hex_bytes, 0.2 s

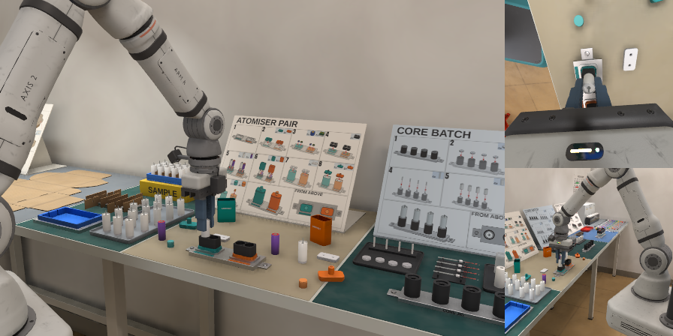R -103 337 955, 0 100 0, 48 0 88, 19. Base. Camera 1208, 0 21 98, 100 0 0

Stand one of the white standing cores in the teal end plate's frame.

80080185F800800800D84800800800
